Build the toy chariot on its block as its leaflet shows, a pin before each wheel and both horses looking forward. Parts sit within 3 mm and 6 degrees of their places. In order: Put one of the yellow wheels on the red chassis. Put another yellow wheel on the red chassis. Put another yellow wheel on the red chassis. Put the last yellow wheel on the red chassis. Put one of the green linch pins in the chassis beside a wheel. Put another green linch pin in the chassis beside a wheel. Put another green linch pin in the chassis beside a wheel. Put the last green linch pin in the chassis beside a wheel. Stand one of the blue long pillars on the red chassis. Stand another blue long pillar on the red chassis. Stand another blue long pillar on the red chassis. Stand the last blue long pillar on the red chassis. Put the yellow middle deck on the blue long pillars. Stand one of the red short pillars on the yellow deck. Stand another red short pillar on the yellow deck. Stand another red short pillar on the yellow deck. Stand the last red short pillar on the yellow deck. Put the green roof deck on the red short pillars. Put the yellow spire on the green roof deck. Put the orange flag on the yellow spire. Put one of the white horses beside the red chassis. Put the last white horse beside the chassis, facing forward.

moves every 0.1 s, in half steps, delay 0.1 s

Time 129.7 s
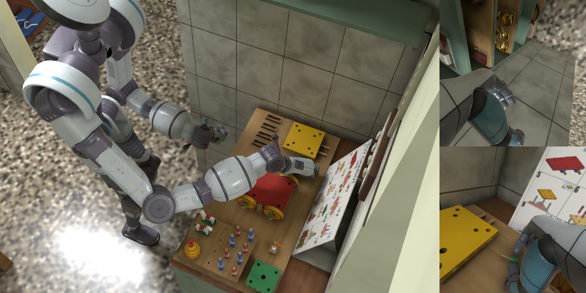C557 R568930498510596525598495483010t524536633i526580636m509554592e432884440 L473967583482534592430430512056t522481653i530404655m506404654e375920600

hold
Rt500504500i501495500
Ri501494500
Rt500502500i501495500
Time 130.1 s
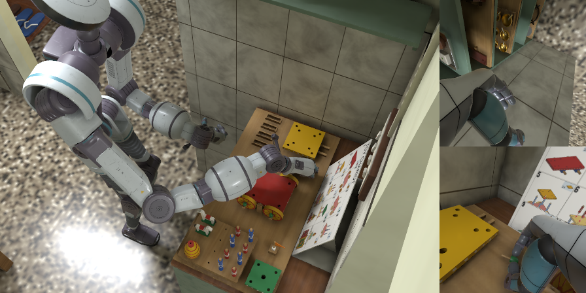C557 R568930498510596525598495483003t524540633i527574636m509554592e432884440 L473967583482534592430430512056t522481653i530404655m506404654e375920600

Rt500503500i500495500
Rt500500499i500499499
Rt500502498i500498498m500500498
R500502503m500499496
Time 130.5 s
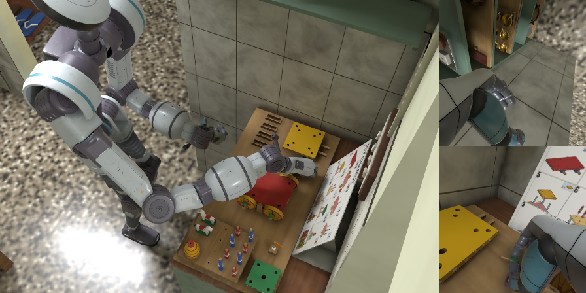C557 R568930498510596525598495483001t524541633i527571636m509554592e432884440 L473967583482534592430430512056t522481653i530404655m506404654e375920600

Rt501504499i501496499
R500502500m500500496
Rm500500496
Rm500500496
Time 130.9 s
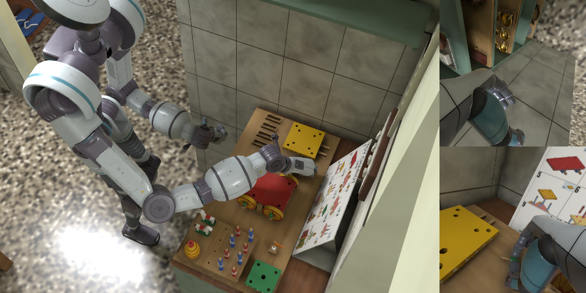C557 R568930499510596525598494483000t524542633i528570635m509554587e432884440 L473967583482534592430430512056t522481653i530404655m506404654e375920600

Rm500500496
Rm500500497
hold
R500504500m500501498
hold
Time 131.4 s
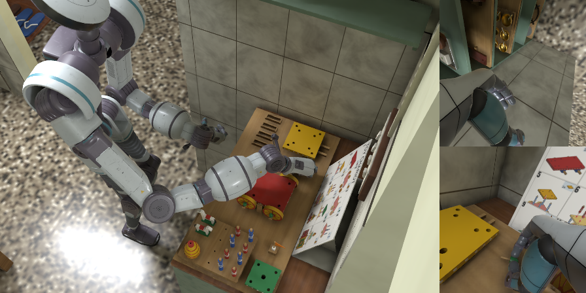C557 R568930499510596525598494483000t524542633i528570635m509554581e432884440 L473967583482534592430430512056t522481653i530404655m506404654e375920600

hold
R500494500
R500484500
R499468502491494495500
R493454502479486491500
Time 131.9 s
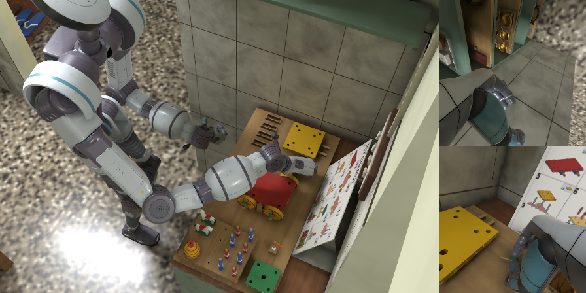C557 R568929499510596525598494484000t524542633i528570636m509555581e432884440 L473967583482534592430430512056t522481653i530404655m506404654e375920600

R480438500464478485500
R465428493455472480500
R447430487452468478500
R433442481452466478500e465470425
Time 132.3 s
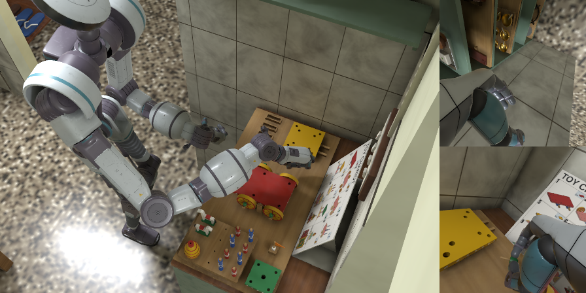C557 R562914496522598498597478507000t524542633i528570636m509555581e429879430 L473967583482534592430430512056t522481653i530404655m506404654e375920600

R424458477450466479500
R420468473449466478500
R415478472449466478500
R412484470450466479500
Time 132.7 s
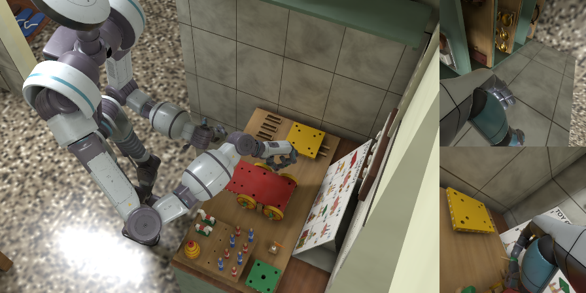C557 R547906490541586472588471538000t524542633i528570636m509555581e418875415 L473967583482534592430430512056t522481653i530404655m506404654e375920600

R412488467450466479500
R412492467449466478500e427466428
R413494465449466478500
R411494464449466478500
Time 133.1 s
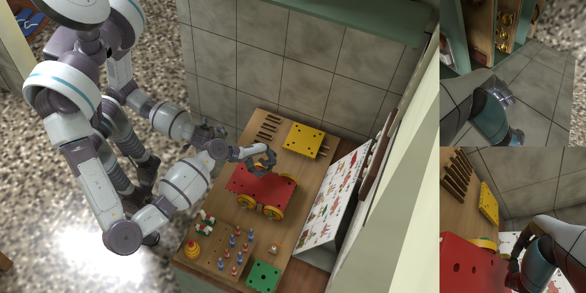C557 R532903484560568458573475564000t524542633i528570636m509555581e407870404 L473967583482534592430430512056t522481653i530404655m506404654e375920600

R410498463450468479500
R413502463452468478500
R425512467456470479500
R438520472462476483500e432472467
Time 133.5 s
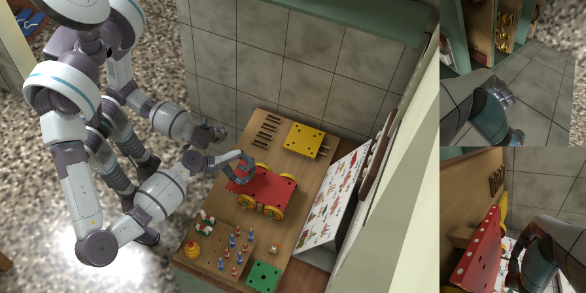C557 R515901476579541455553491584000t524542633i528570636m509555581e389863392 L473967583482534592430430512056t522481653i530404655m506404654e375920600

R462524483477486490500
R486520492491494495500
hold
hold
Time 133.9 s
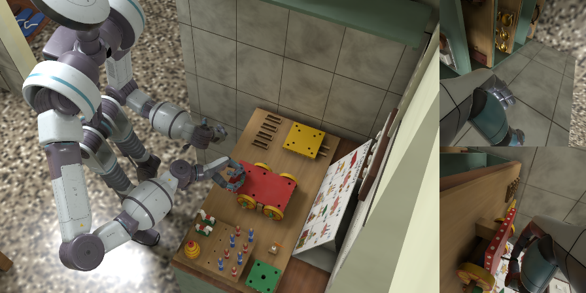C557 R509905474586529457545500589000t524542633i528570636m509555581e379860388 L473967583482534592430430512056t522481653i530404655m506404654e375920600

R500500500
hold
R500502500
R500502500508500496500
R499504502515500494500
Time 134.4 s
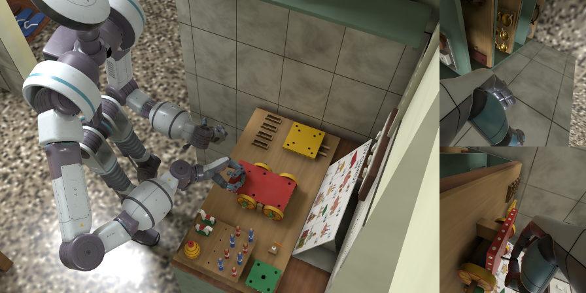C557 R509905473585529457545500589000t524542633i528570636m509555581e379861388 L473967583482534592430430512056t522481653i530404655m506404654e375920600

R497506500514500495500
R500504500
R501506498501500498500
R502510501
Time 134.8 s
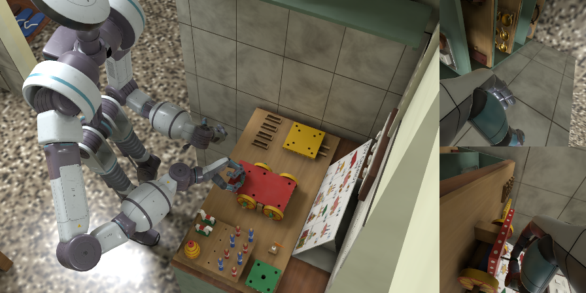C557 R509906474586530459545491589000t524542633i528570636m509555581e376864389 L473967583482534592430430512056t522481653i530404655m506404654e375920600

hold
hold
R500500500
hold
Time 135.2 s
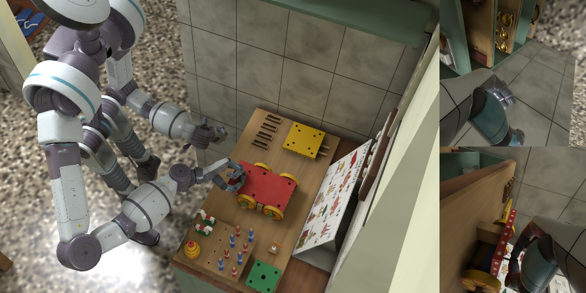C557 R509907474586530459545491589000t524542633i528570636m509555581e376864389 L473967583482534592430430512056t522481653i530404655m506404654e375920600

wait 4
R500498500
hold
hold
hold
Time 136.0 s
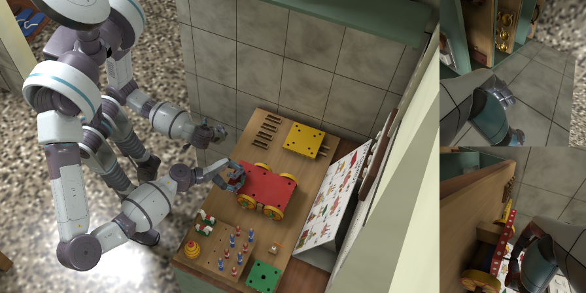C557 R509907474586530459545491589000t524542633i528570636m509555581e376864389 L473967583482534592430430512056t522481653i530404655m506404654e375920600

R500502500
R500504500
R500508500
R500510500
R500510500
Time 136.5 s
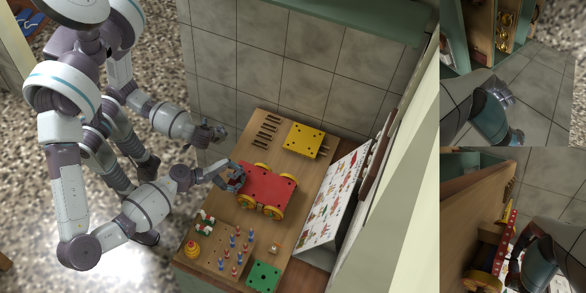C557 R509908474586530459545491589000t524542633i528570636m509555581e375865390 L473967583482534592430430512056t522481653i530404655m506404654e375920600

R500510500
R500510500
R500512500
R500508500
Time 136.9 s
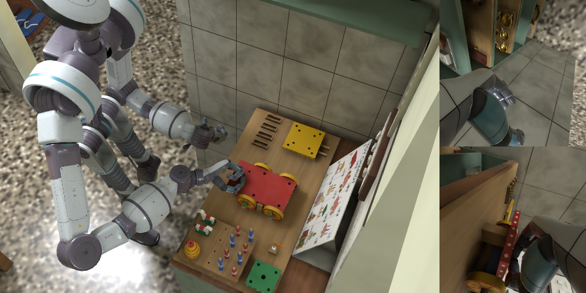C557 R509910474586530459545491589000t524542633i528570636m509555581e375866391 L473967583482534592430430512056t522481653i530404655m506404654e375920600

hold
Rt501503499m500501500
R500502500t501502500i500498499m500500501
Rm500500502
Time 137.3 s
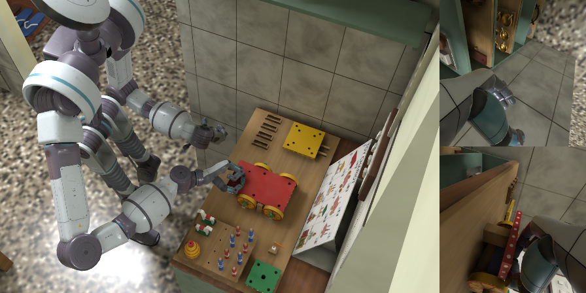C557 R509911474586530459545491589000t524542633i528570636m509555581e375866391 L473967583482534592430430512056t522481653i530404655m506404654e375920600

Rt501501500i500499500m500500501
Rt500500499i501500500m500500499
Ri500501500
Rt500499500
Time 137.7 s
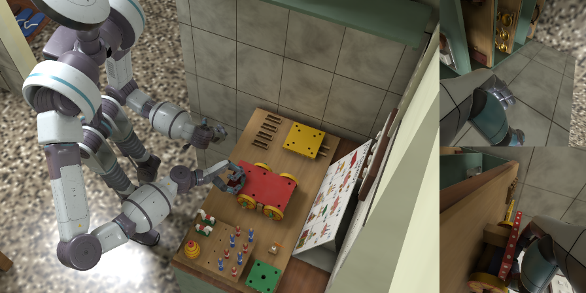C557 R509911474586530459545491589001t524541633i528570636m509555581e375866391 L473967583482534592430430512056t522481653i530404655m506404654e375920600

Rt500499500i499501500
Rt500498500i500502500
Rt501494501i500506500m500500501
Rt501491502i499511499m500499505
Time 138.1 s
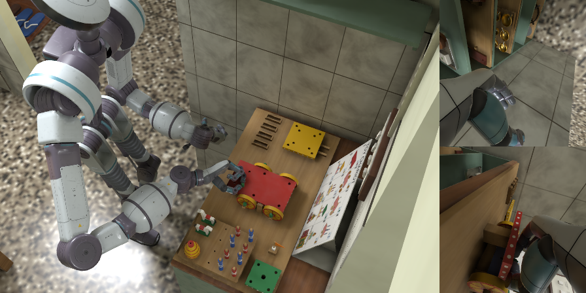C557 R509911474586530459545491589004t524539633i527573636m509555581e375866391 L473967583482534592430430512056t522481653i530404655m506404654e375920600

Rt501491501i499511499m500500507
Rt501494500i499506499m500500508
R492498504i499500500m499500506
R477492510i500497501m499500504
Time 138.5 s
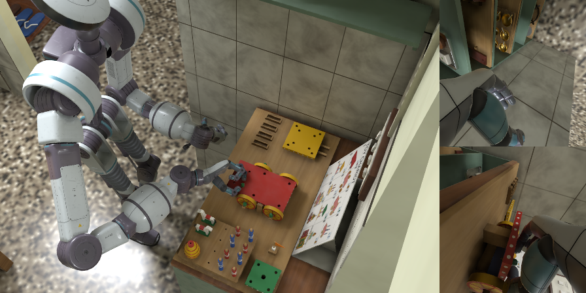C557 R508911474586530459545491589017t524531633i526582635m509554590e375866391 L473967583482534592430430512056t522481653i530404655m506404654e375920600

R473486512t501500499
R487482507t500502500m500500501
R499484504t500504500
R502490501t500505500
